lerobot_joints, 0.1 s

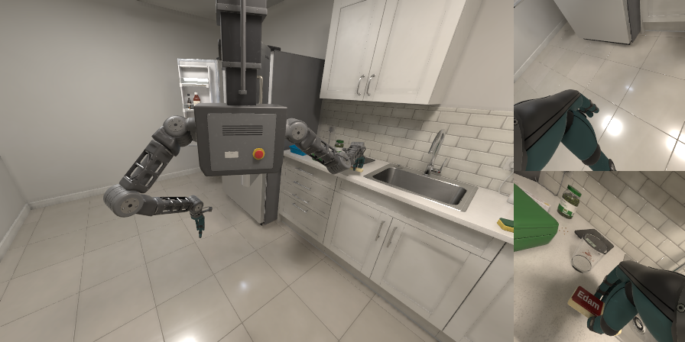R joints -2 53 40 59 32 -54 10, 358 -893 964, 4 -10 -99, 55 -83 10, 28, tips 15 21 124, 21 63 126, 4 64 125, -12 64 122. L joints -40 39 -28 117 -7 -53 51, 146 221 689, -35 0 -94, -94 0 35, 96, tips 15 12 123, 21 -106 124, 4 -106 125, -13 -107 122. Torso joints 514. Base. Camera -773 78 1472, 90 -18 -40, -18 -98 3
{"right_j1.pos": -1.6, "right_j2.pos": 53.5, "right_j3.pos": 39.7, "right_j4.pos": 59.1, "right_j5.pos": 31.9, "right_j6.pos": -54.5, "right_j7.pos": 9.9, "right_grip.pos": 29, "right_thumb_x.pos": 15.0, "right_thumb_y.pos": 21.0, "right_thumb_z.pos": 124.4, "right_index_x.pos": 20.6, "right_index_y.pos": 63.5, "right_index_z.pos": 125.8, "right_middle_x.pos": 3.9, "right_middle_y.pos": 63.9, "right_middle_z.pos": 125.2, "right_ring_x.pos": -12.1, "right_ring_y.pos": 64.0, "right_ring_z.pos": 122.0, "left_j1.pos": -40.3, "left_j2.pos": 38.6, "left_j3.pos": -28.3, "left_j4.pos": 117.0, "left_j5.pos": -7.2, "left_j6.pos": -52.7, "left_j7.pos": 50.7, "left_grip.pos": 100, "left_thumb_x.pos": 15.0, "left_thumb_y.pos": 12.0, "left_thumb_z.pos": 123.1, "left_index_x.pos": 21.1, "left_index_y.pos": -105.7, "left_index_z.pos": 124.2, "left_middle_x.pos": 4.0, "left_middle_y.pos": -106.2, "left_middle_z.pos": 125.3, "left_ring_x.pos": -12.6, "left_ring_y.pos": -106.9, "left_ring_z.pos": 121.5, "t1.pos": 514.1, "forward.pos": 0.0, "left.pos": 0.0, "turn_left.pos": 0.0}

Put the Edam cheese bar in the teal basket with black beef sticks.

{"right_j1.pos": -10.7, "right_j2.pos": 50.1, "right_j3.pos": 48.4, "right_j4.pos": 72.8, "right_j5.pos": 32.1, "right_j6.pos": -61.7, "right_j7.pos": 11.4, "right_grip.pos": 14, "right_thumb_x.pos": 15.6, "right_thumb_y.pos": 34.9, "right_thumb_z.pos": 121.8, "right_index_x.pos": 20.3, "right_index_y.pos": 55.3, "right_index_z.pos": 123.6, "right_middle_x.pos": 4.1, "right_middle_y.pos": 61.0, "right_middle_z.pos": 124.1, "right_ring_x.pos": -12.5, "right_ring_y.pos": 61.7, "right_ring_z.pos": 121.2, "left_j1.pos": -40.4, "left_j2.pos": 38.7, "left_j3.pos": -28.2, "left_j4.pos": 117.1, "left_j5.pos": -7.2, "left_j6.pos": -52.6, "left_j7.pos": 50.7, "left_grip.pos": 100, "left_thumb_x.pos": 15.0, "left_thumb_y.pos": 12.0, "left_thumb_z.pos": 123.1, "left_index_x.pos": 21.1, "left_index_y.pos": -105.7, "left_index_z.pos": 124.2, "left_middle_x.pos": 4.0, "left_middle_y.pos": -106.2, "left_middle_z.pos": 125.3, "left_ring_x.pos": -12.6, "left_ring_y.pos": -106.9, "left_ring_z.pos": 121.5, "t1.pos": 514.1, "forward.pos": 0.1, "left.pos": 0.0, "turn_left.pos": 0.0}
